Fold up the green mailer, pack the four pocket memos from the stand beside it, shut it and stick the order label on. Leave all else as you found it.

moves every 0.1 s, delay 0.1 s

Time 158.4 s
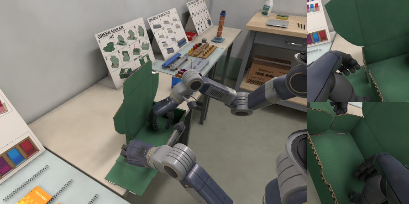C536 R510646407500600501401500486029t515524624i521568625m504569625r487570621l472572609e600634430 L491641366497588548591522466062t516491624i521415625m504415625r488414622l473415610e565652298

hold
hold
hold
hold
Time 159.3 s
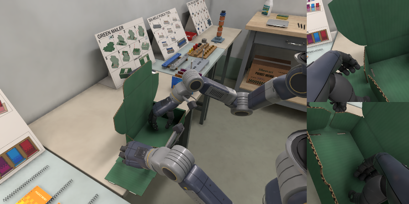C536 R510646407500600500401500486029t515524624i521568625m504569625r487570621l472572609e600634430 L490641365497588548591522466062t515491624i521415625m504415625r488414622l473414610e565652298

L506499492503501507500t500495500i500505500m500505500r500505500l500500499
L511498485506503514500l500499499
L515498482507504517500t500496500i500505500m500504500r500505500l499498499
L516500481507504517500t500495500l499501498
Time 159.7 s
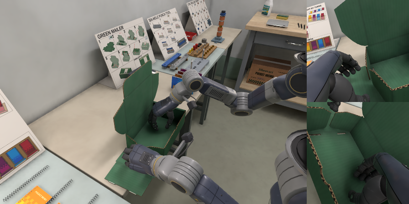C536 R510646407500600500401500486029t515524624i521568625m504569625r487570621l472572609e600634430 L493640361486584553586536465053t515487624i521419625m504419625r488418622l474417611e575652295

L516502482506504517500t500499500i500501500l499495498
L516504483506503517500t500495500i500503500m500502500l499501498
L515506484506503515500t500501500i501500500m500501500
L514507485506503514500i500499500
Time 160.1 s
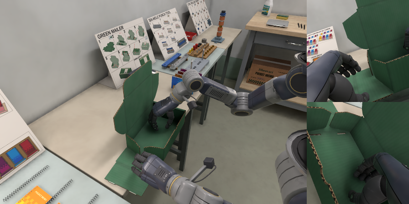C536 R510646407500600500401500486029t515524624i521569625m504569625r487570621l472572609e600634430 L499641353469572562572560466047t515484624i521422626m504421625r488420622l473417609e599645288

L513508487505503513500i500499500e526481485
L514510487504502512500e525484501
L514509488505502512500e523487513
L516510488506503514500e519489517
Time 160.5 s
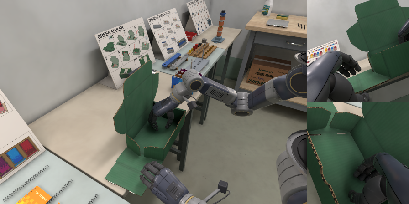C536 R511646407499600501401500486029t515524624i521569625m504569625r487570621l472572609e600634430 L505644347459561568558575468050t515485624i521421626m504421625r488420622l472418609e612636282

L519512486506504516500e514490512
L517515486506503515500e506495503
L511518491505502512500e499501500
L504525498504502510500
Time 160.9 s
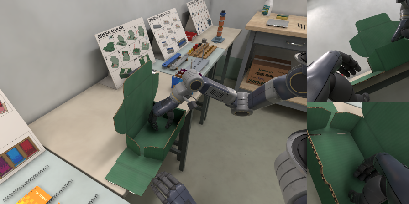C536 R511646407499600501401499486029t515525624i521569625m504569625r487570621l472572609e600634430 L512649341450544574539588474050t515486624i521421626m504421625r488420622l472418609e618632287

L498533502503503510500
L492534507504503510500
L486528512504503510500
L480519516503502510500
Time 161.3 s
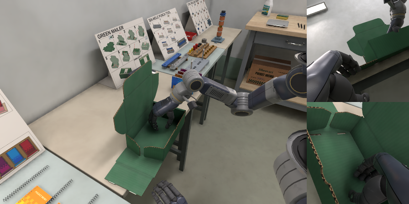C536 R511646407499600501401499486029t515525624i521569625m504569625r487570621l472572609e600634430 L510662343447531579524595479050t515486624i521421626m504421625r488420622l472418609e611639291

L476511518503502509500
L480500515502502507500
L489490509
L495481503498501498500
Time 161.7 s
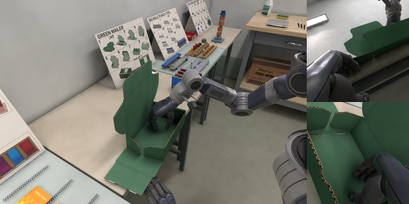C536 R510646407500600500401500486029t515524624i521569625m504569625r487570621l472572609e600634430 L502664350445521581511598482050t515486624i521421626m504421625r488420622l472418609e597646293

L497473499495502493500m499499500
L498470500492503490500
L500469503489504487500m499497500e512492485
L503468506489504487500e509493482
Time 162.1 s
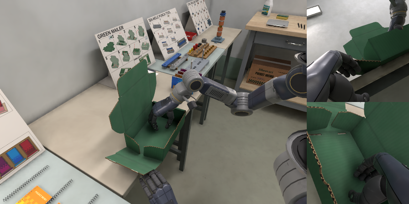C536 R510646407499600501401499486029t515525624i521569625m504569625r487570621l472572609e600634430 L501653350452534581521594473049t515486624i521422626m504422625r488420622l472418609e601645292

L505469507490503488500i500498500m500498500
L507471508491502489500i500497500m501500500
L508472510492502489500m500501500
L509473512493502490500i500497500m500501500
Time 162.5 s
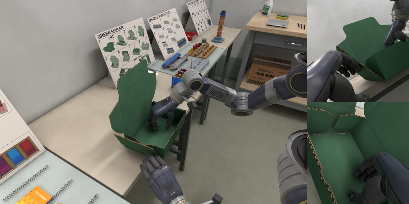C536 R510646407499600501401499486029t515525624i521569625m504569625r487570621l472572609e600634430 L504641353463554575536583457050t515486624i521422625m504420625r488420622l472418609e603642284

L509474514494502492500
L506482511496502495500i501497500
L502492505498501498500
hold
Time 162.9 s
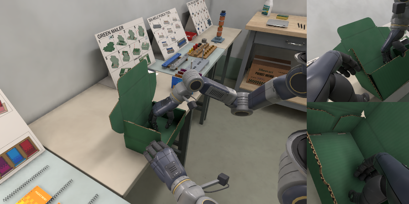C536 R510646407499600501401499486029t515525624i521569625m504569625r487570621l472572609e600634430 L507632357471564572542576450050t515486624i521421625m504420625r488420622l472418609e600644282

hold
hold
hold
L500501509496502500500
L499501518492505501500
